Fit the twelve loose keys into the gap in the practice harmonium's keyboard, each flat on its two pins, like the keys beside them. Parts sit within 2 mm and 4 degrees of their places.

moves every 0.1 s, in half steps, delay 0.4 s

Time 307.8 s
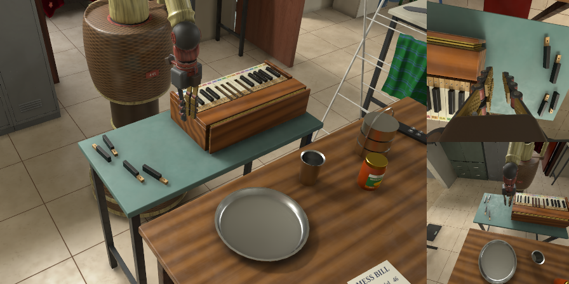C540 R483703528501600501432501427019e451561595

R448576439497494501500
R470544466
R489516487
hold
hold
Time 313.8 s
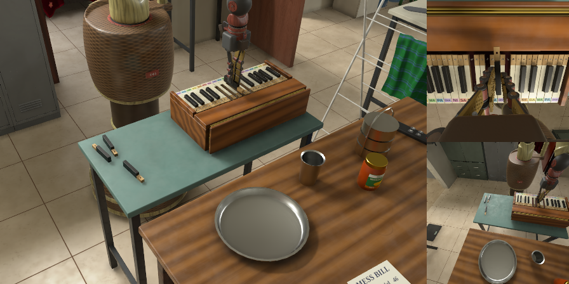C540 R529698589499600499420499440011e471549629

R499518502
R497504501501500498500
hold
hold
hold
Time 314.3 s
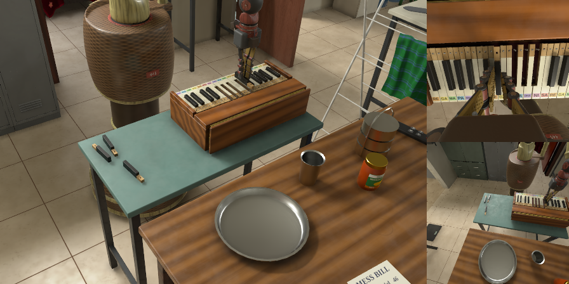C540 R537703601499600500418499443011e479552635

hold
R496496498
hold
hold
hold
R497498501
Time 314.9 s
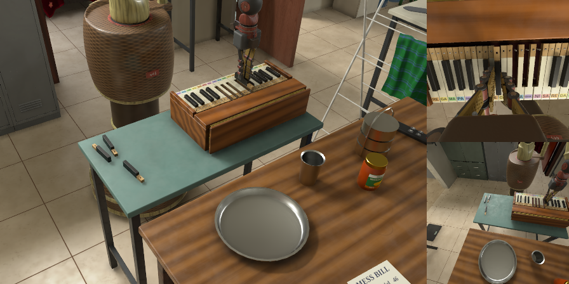C540 R538703601500600500418500442011e479552634

R497502501
R496504500
R496506498
R498506499
R497506501
R496508503
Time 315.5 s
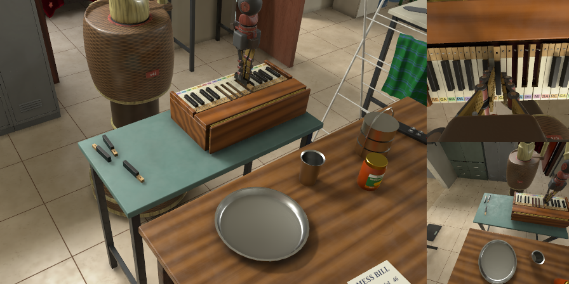C540 R537703601500600500418500442011e479552634

R496508503
R497508501
R497506501
R497506501
R497506501
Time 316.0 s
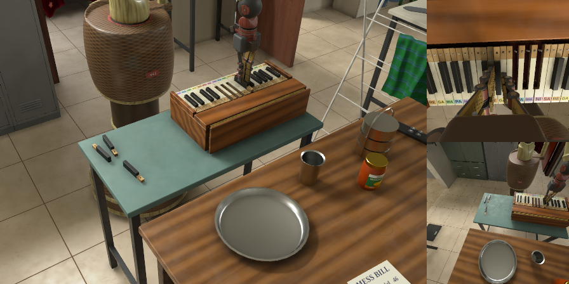C540 R537706601500600500418500442011e480554634

R497506501
R497496501
hold
hold
hold
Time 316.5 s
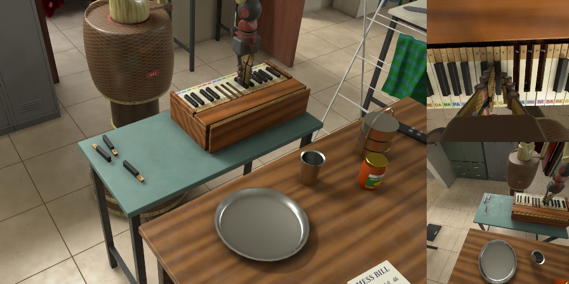C540 R537709601500600500418500442011e481555633

hold
hold
R497496501500500500510
R497496501500500500505
hold
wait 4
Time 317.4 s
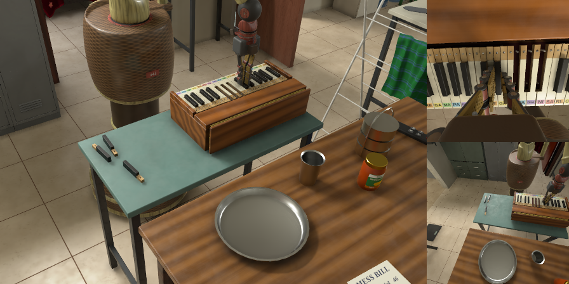C540 R537709601500600500418500442011e481555633

hold
R495480497500500500503
R489466494
R464464483
R433476469500502500500
R408486452
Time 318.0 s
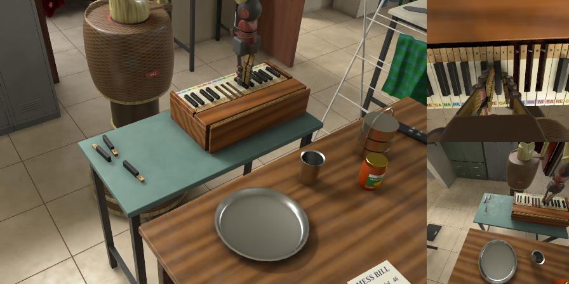C540 R537708601500600500418500442017e481555633

R393494441
R388498439
R385498439499502502500
R385498439
R385498439
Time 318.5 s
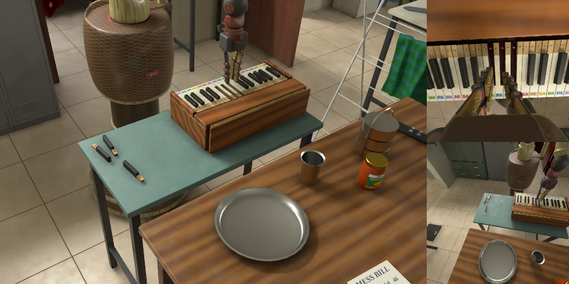C540 R522702593500600500418500443019e472549631

R385496439
R385496439499502502500
R385498439
R386498438
R386498438
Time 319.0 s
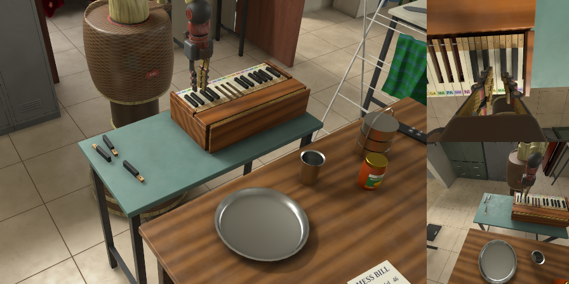C540 R492702576501600501417501444019e457546624

R386496438
R386500438498502504500
R386508438
R386538438
R386572438
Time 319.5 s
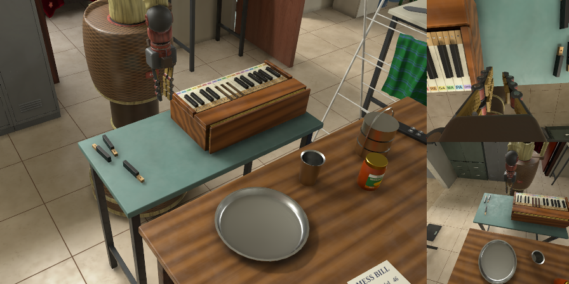C540 R462702560501600501417502445020e442546616

R388596441499502502500
R398600444
R426578461
R457548479
R483518493
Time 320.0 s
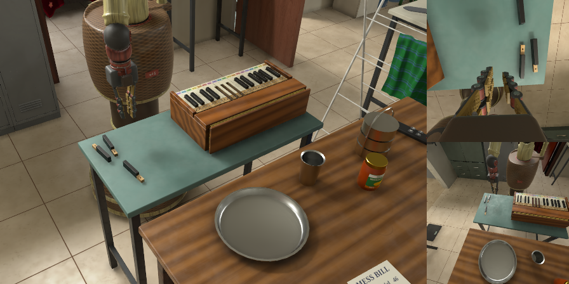C540 R432713543501600501416502446019e428553602

R496504500496500503500
hold
hold
hold
R501496503
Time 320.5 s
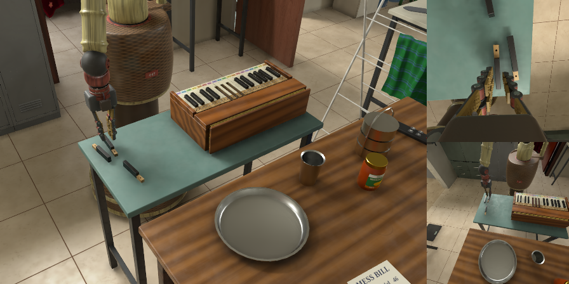C540 R418729536501600501416501446019e418568588

R501500503
R502510501500498500500
R502520501500496500500
R502522501
R501514503
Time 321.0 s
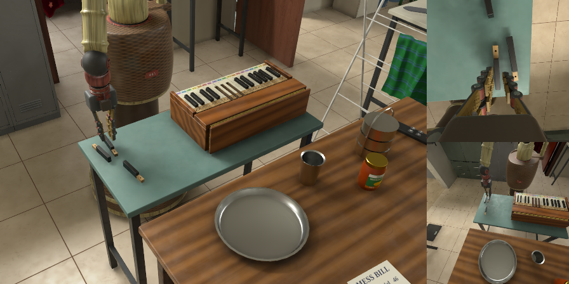C540 R418729536500600500416500446019e419568588

R501504503
hold
hold
R499496502500500500480
hold
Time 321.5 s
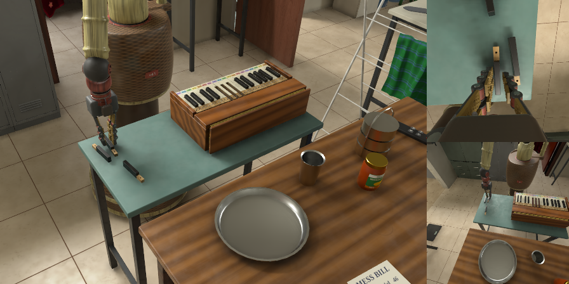C540 R418734535500600500417500445019e419572586

hold
R501496503
hold
hold
hold
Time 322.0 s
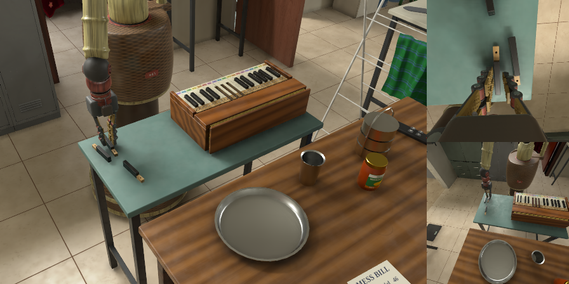C540 R418734535500600500417500445019e419572586

hold
hold
hold
hold
hold
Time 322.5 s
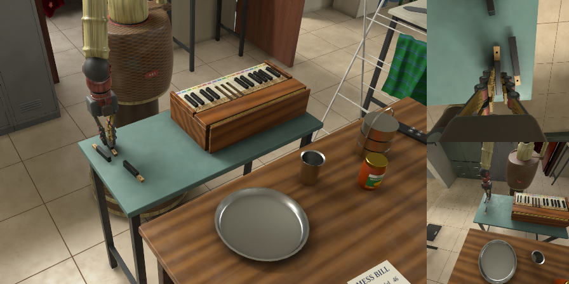C540 R418734535500600500417500445012e419572586

R503496504
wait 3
R499482502
R501464503
R504430505
R512404511
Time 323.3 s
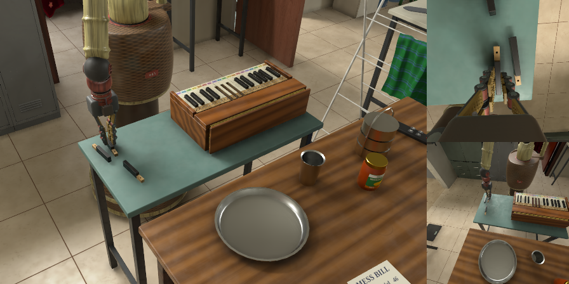C540 R418734536500600500417500445011e419572586

R541390526
R571390542
R595402552
R607420559
R610454562503498499500
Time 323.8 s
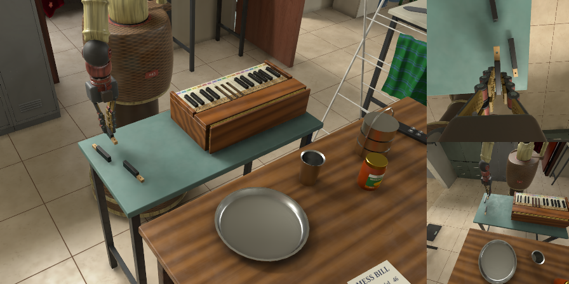C540 R420718537500600499417500445011e420562593

R611480560
R611496560
R610498562
R610498562
R610498562
